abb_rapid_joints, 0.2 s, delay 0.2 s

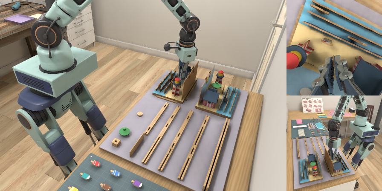R joints -31 44 7 92 -5 44 0, 458 329 75, -2 2 -100, -64 77 3, 5. Torso joints 374. Base. Camera 718 -564 662, -37 71 -60, 88 47 1
MoveAbsJ [-31.5,44.2,7.2,92.4,-4.6,44.0,0.2], vmax, fine, tool0;
g_MoveTo 4.6;
Set_torso [373.9];
Set_base [0.0,0.0,0.0];

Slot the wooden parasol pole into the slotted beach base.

g_MoveTo 24.0;
Set_base [-0.1,0.0,0.0];
